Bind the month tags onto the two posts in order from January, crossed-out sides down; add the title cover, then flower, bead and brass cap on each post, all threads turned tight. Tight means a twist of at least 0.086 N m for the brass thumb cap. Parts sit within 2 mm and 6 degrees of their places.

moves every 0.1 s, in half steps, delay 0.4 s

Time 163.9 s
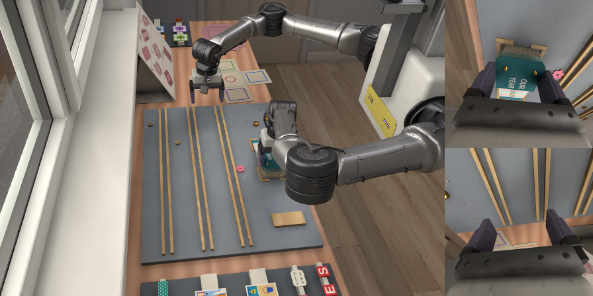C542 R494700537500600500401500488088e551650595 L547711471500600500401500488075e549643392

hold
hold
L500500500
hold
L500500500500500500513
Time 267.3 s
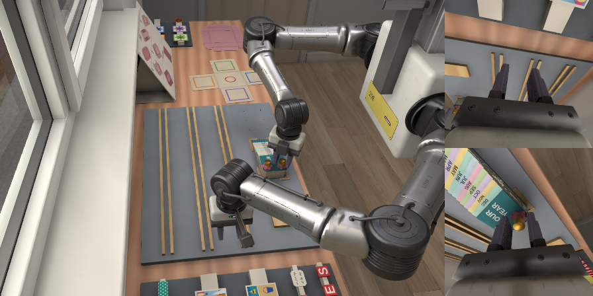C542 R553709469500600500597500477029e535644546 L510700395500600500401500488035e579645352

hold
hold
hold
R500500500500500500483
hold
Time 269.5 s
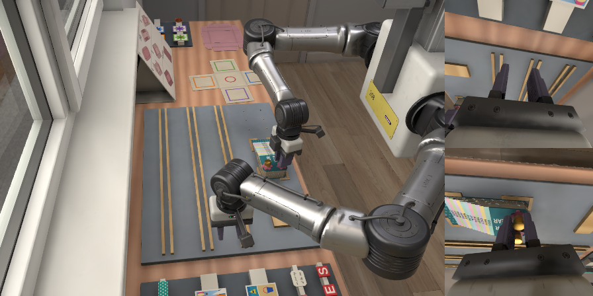C542 R553709469500600500527500404019e535646547 L510700395500600500401500488035e579644352

R500500500500620500500
R500500500500620500500
R500500500500622500500e501512504
R500500500500622500500
R500500500500620500500
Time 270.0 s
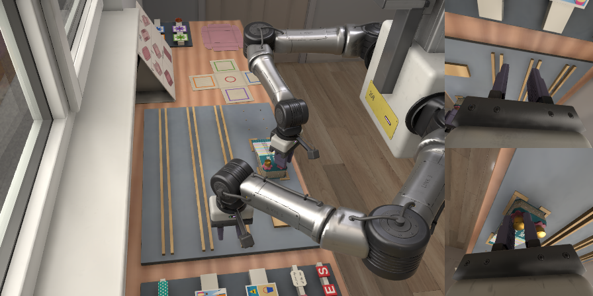C542 R553709468500600500420500440019e535650547 L510700395500600500401500488035e579644352

R500500500500620500500
R500500500500620500500e501512504
R500500500500620500500
R500500500500620500500
R500500500500620500500
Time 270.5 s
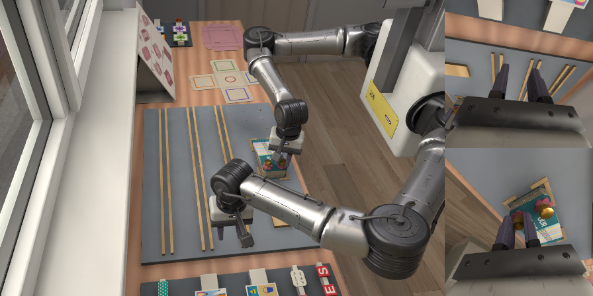C542 R553709468500600500410500543019e536654548 L510700395500600500401500488035e579644352

R500500500500620500500
R500500500500622500500
R500500500500620500500e503516500
R500500500500612500500
R500500500500598500500
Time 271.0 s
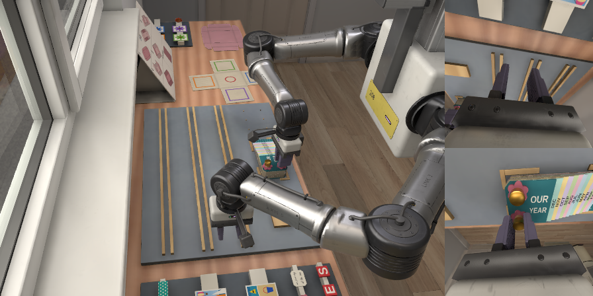C542 R553709469500600500496500600019e536659549 L510700395500600500401500488035e579644352

R500500500500572500500
R500500500500534500500
hold
hold
R500500500500500500510
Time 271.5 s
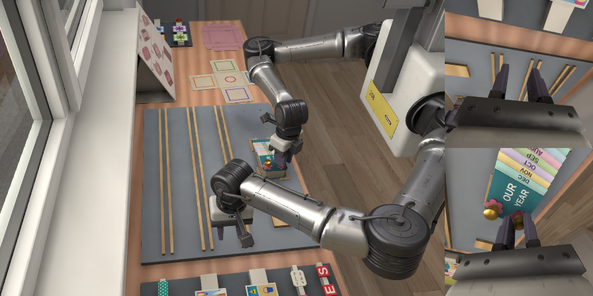C542 R553709469500600500581500559019e537663549 L510700395500600500401500488035e579644352

hold
hold
hold
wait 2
R500500500500494500500
R500500500500466500500
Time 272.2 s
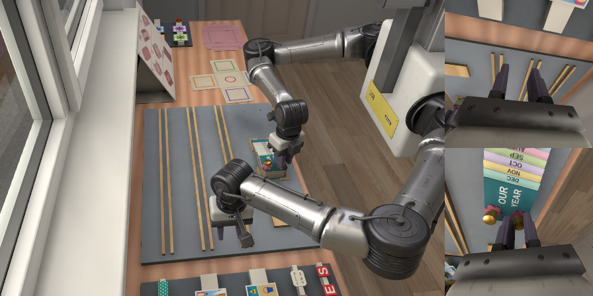C542 R553709469500600500585500552028e537663549 L510700395500600500401500488035e579644352

R500500500500434500500
R500500500500406500500
R500500500500388500500e496476498
R500500500500380500500
R500500500500380500500
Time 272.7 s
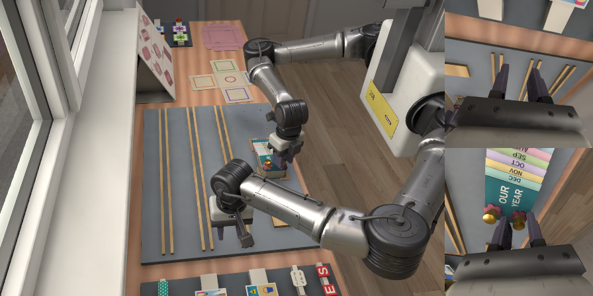C542 R553709469500600500576500565029e537662549 L510700395500600500401500488035e579644352

R500500500500380500500
R500500500500380500500
R500498500500380500500
R500500500500380500500e497480497
R500500500500380500500
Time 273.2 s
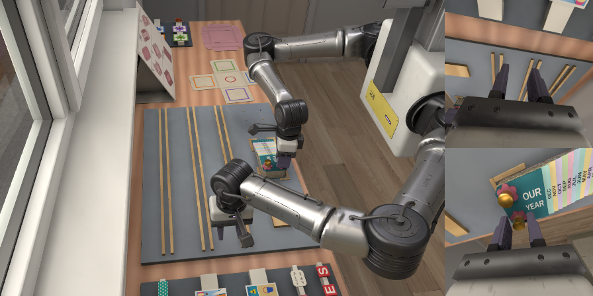C542 R553709469500600500496500600029e536658549 L510700395500600500401500488035e579644352

R500500500500378500500
R500500500500380500500
R500500500499380498500
R500500500500380500500
R500500500500380500500
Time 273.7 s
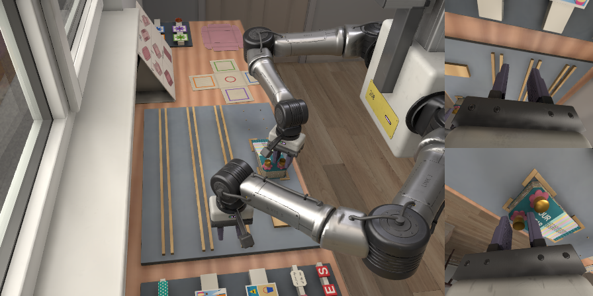C542 R553709469500600500405500533029e535652548 L510700395500600500401500488035e579644352

R500500500500380500500e499480493
R500500500500380500500
R500498500500378500500
R500500500500378500500
R500500500500380500500
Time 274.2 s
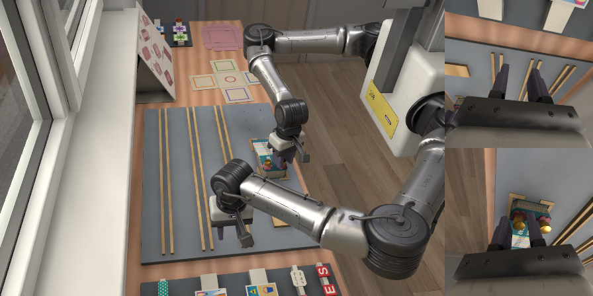C542 R553709469500600500427500432029e535649547 L510700395500600500401500488035e579644352

R500500500500380500500
R500500500500380500500
R500500500500380500500
R500500500500380500500
R500500500500382500500
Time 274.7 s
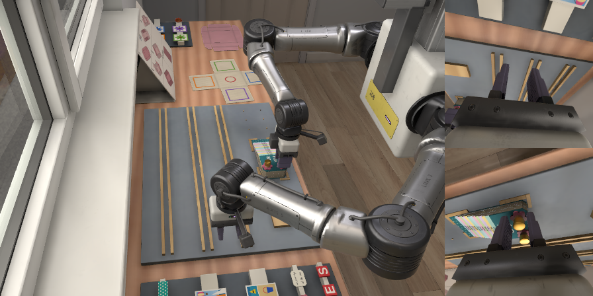C542 R553709469500600500527500404029e535646547 L510700395500600500401500488035e579644352

R500500500500394500500e500484494
R500500500501412502500
R500498500501448502500
R500500500
hold
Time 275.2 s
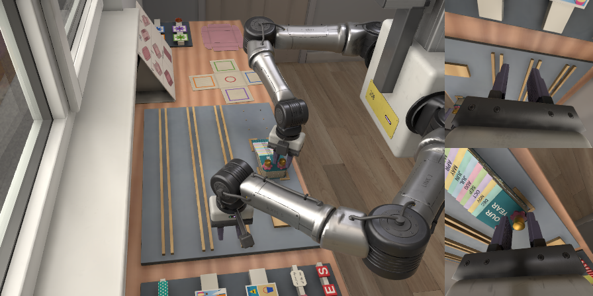C542 R553709469500600500597500477029e535643546 L510700395500600500401500488035e579644352

R500500500500500500500
hold
R500500500500500500483
hold
hold
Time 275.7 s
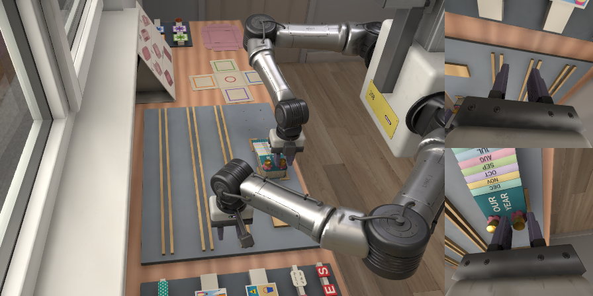C542 R553709469499600500600501509029e535642545 L510700395500600500401500488035e579644352

hold
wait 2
R500500500500506500500
R500500500500534500504
R500500500500566500500
R500500500500596500500
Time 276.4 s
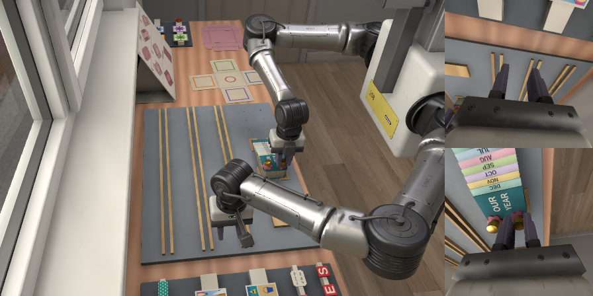C542 R553709469499600500600501509019e535642545 L510700395500600500401500488035e579644352

R500500500500612500500
R500500500500618500500
R500500500500620500500
R500500500500620500500
R500500500500620500500e500506506
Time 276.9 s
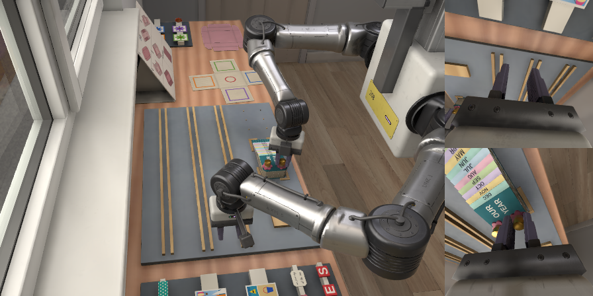C542 R553709469500600501590501457019e535644546 L510700395500600500401500488035e579644352

R500500500500620500500
R500500500500622500500
R500500500500622500500
R500500500500620500500
R500500500500620500500
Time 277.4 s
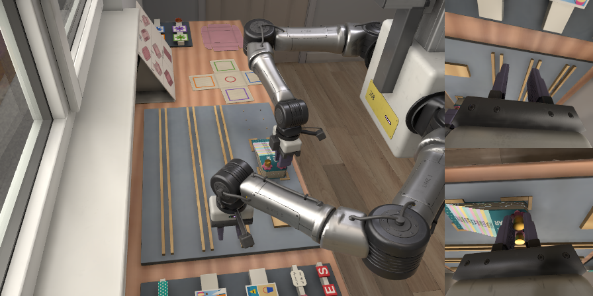C542 R553709469500600501516501401019e535646546 L510700395500600500401500488035e579644352

R500500500500620500500
R500500500500620500500
R500500500500620500500e501510502
R500500500500620500500
R500500500500622500500
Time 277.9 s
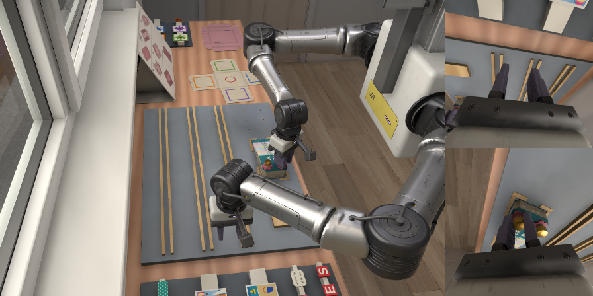C542 R553709468501600500414501449019e535651547 L510700395500600500401500488035e579644352

R500500500500622500500
R500500500500620500500
R500500500500620500500e501510502
R500500500500620500500
R500500500500620500500
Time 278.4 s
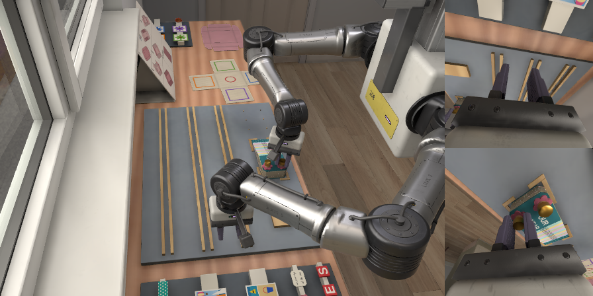C542 R553709468500600499415501553019e536654548 L510700395500600500401500488035e579644352

R500500500500620500500
R500500500500620500500
R500500500500620500500
R500500500500608500500e503516500
R500500500500588500500
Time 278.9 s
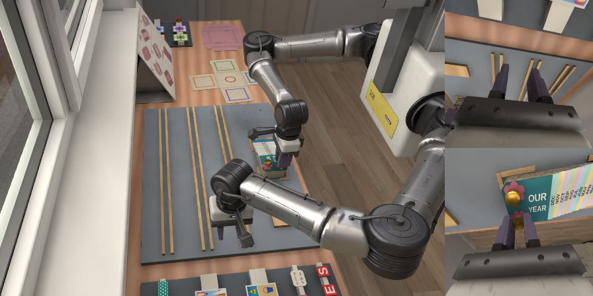C542 R553709469500600499507501600019e536659549 L510700395500600500401500488035e579644352

R500500500499552498500
hold
hold
hold
R500500500500500500510
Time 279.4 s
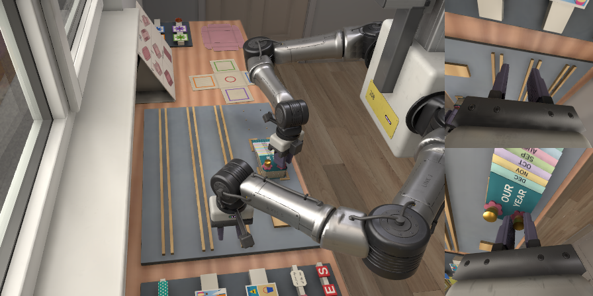C542 R553709469499600500584501555019e537663549 L510700395500600500401500488035e579644352

hold
hold
hold
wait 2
R500500500500482500500
R500500500500450500500
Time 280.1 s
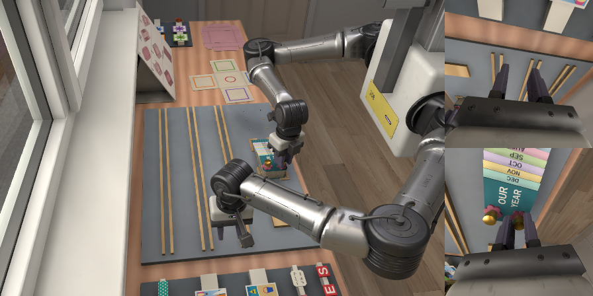C542 R553709469500600500586500552024e537663549 L510700395500600500401500488035e579644352

R500500500500418500500
R500500500500394500500
R500500500500384500500
R500500500500380500500e496476495
R500500500500378500500
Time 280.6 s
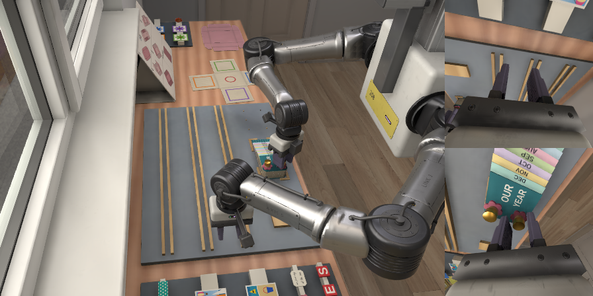C542 R553709469500600500564500576029e537662549 L510700395500600500401500488035e579644352

R500500500500378500500
R500498500500380500500
R500500500500380500500
R500500500500380500500e497478497
R500500500500380500500
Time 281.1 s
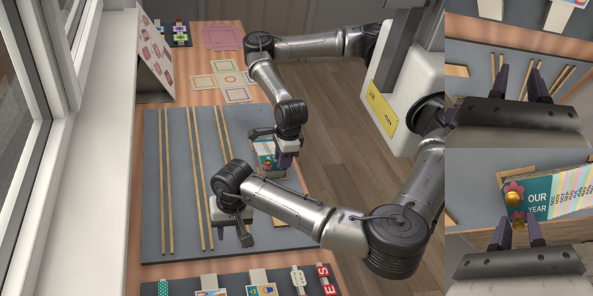C542 R553709469500600500464500593029e536656548 L510700395500600500401500488035e579644352

R500500500500380500500
R500500500499380498500
R500498500500380500500
R500500500500380500500
R500500500500380500500
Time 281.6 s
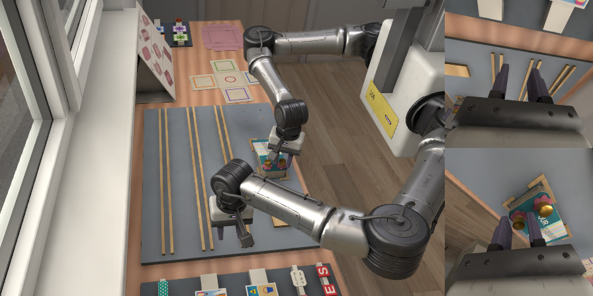C542 R553709469500600500401500511029e535652548 L510700395500600500401500488035e579644352

R500500500500380500500
R500500500500378500500e499482496
R500500500500378500500
R500500500500380500500
R500500500500380500500
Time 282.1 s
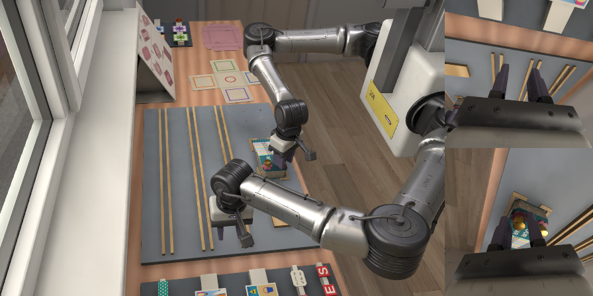C542 R553709469500600500443500418029e535649547 L510700395500600500401500488035e579644352

R500500500500380500500
R500500500500380500500
R500500500502380499500
R500500500502380499500
R500500500500386500500
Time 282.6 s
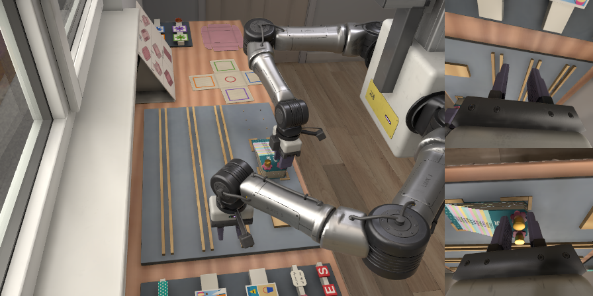C542 R553709469500600500547500412029e535645546 L510700395500600500401500488035e579644352

R500500500500400500500e500486494
R500500500500430500500
R500498500500466500500
R500500500
hold
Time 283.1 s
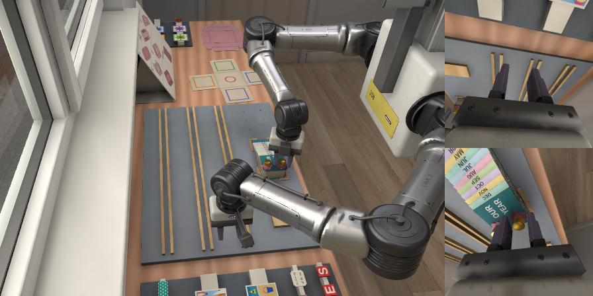C542 R553709469500600500600500494029e535643546 L510700395500600500401500488035e579644352

hold
R500500500500500500480
hold
hold
hold
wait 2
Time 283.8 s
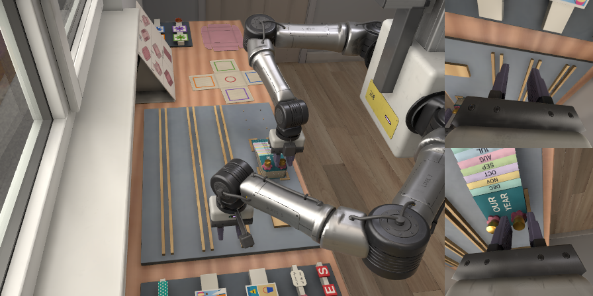C542 R553709469500600500600500509029e535642545 L510700395500600500401500488035e579644352

R500500500500518500500
R500500500500548500500
R500500500500578500500
R500500500500600500500
R500500500500610500500
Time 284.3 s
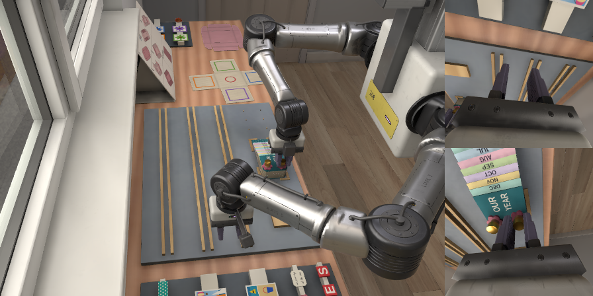C542 R553709469500600500600500508019e535642545 L510700395500600500401500488035e579644352

R500500500500614500500
R500500500500614500500
R500500500500614500500e500504503
R500500500500614500500
R500500500500614500500
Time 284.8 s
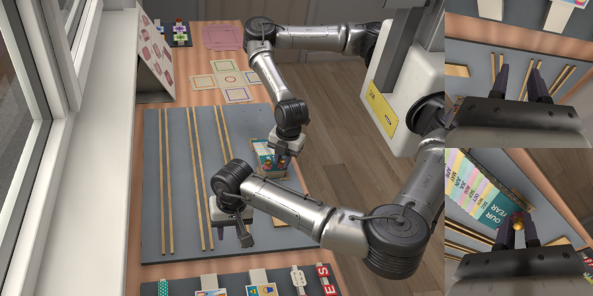C542 R553709469500600500575500434019e535645546 L510700395500600500401500488035e579644352

R500500500500614500500
R500500500500614500500
R500500500500616500500
R500500500500616500500
R500500500500614500500e501508502
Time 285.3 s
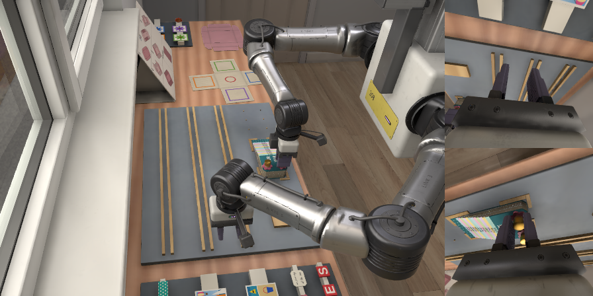C542 R553709468500600500483500402019e535647547 L510700395500600500401500488035e579644352

R500500500500614500500
R500500500500614500500
R500500500500614500500
R500500500500614500500
R500500500500614500500e500508500
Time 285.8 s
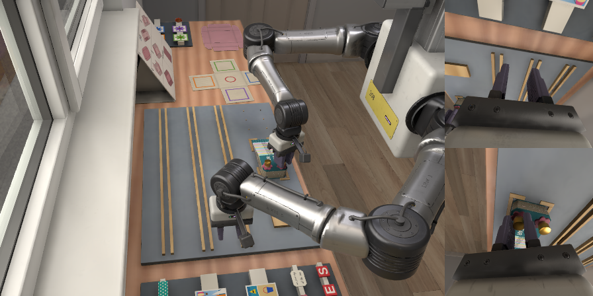C542 R553709468500600500406500465019e535650548 L510699395500600500401500488035e579643352

R500500500500616500500
R500500500500616500500
R500500500500614500500
R500500500500614500500
R500500500500616500500
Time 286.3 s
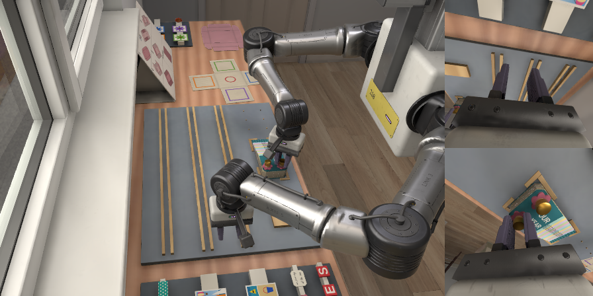C542 R553709468500600500421500562019e535654548 L510700395500600500401500488035e579644352

R500500500500616500500
R500500500500608500500
R500500500500596500500e503514500
R498500501500580500500
R498500501500566500500
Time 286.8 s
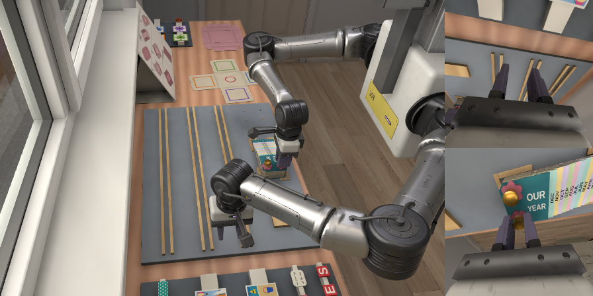C542 R553709468500600500513500599019e536659548 L510700395500600500401500488035e579644352

R501500502500552500500
R501500502500540500500
R500500500500526500500
hold
R501500502500504500500
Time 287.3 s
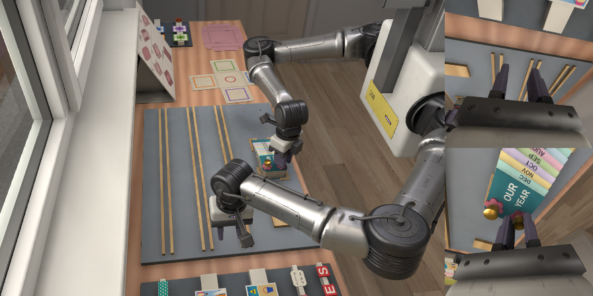C542 R553709468500600500576500565019e537663549 L510700395500600500401500488035e579644352

hold
hold
R500500500500502500510
hold
hold
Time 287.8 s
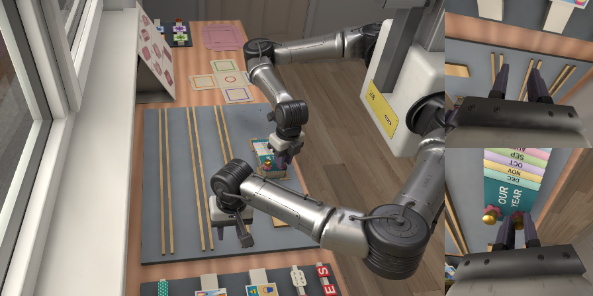C542 R553709468499600500585500552019e537663549 L510700395500600500401500488035e579644352

hold
hold
hold
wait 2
R500468503500498500521
R495436510
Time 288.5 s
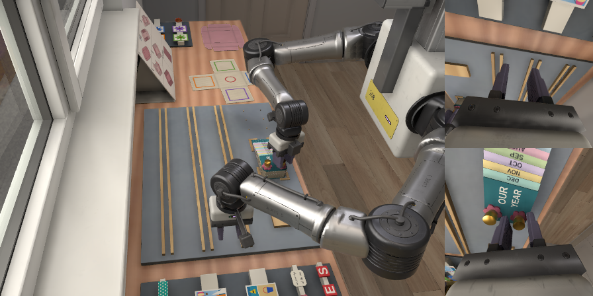C542 R553709468499600500586500552029e537663549 L510700395500600500401500488035e579644352

R479420531500492500500
R464426554500488500500e500446558
R459434566500484500500
R462444564500486500500
R471458546502488499500
R481472530502492499500
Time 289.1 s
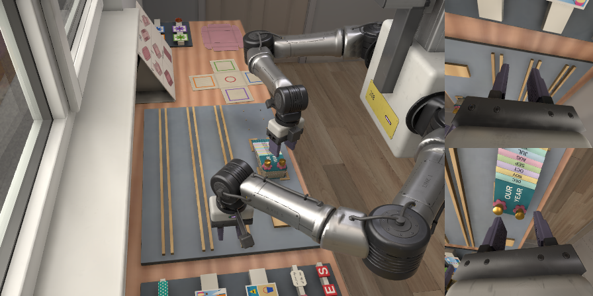C542 R550696473500600500583501555050e536657551 L510700395500600500401500488035e579644352

R490486513
hold
hold
hold
hold
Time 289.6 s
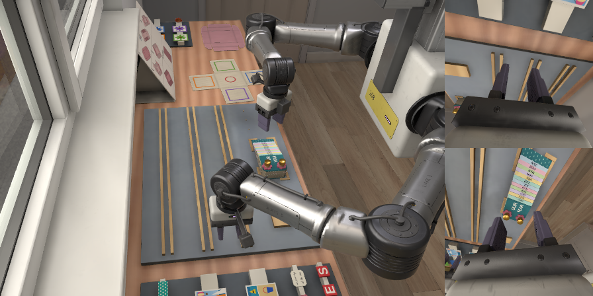C542 R542685485500600500577500563050e538648566 L510700395500600500401500488035e579644352

hold
hold
hold
hold
hold
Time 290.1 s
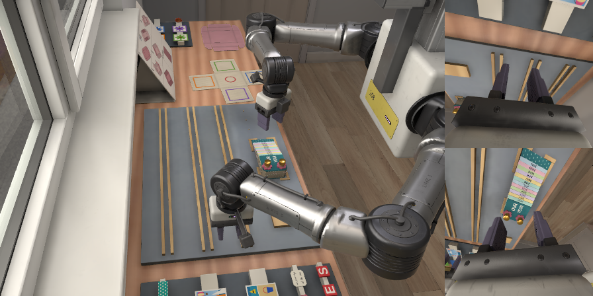C542 R542685485500600500577500563050e538648566 L510700395500600500401500488035e579644352

hold
hold
hold
hold
hold
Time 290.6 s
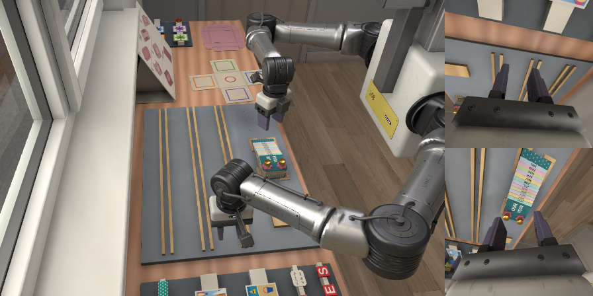C542 R542685485500600500577500563050e538648566 L510700395500600500401500488035e579644352

done
